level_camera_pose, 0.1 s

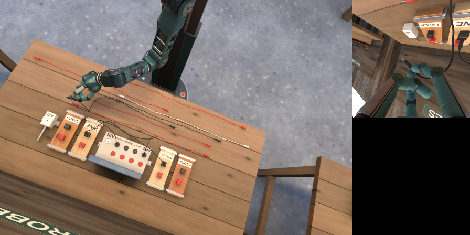R -328 1007 368, -75 42 -51, 47 -19 -86, 16, tips 0 30 107, 8 5 150, -8 5 150. Base. Camera 1194, 15 95 27, 99 -16 0
R418752342425542449547481414016t500500500i500500500m500500500 B500500500

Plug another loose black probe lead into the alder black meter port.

R429750333429537440542454422001i489495494m510495494
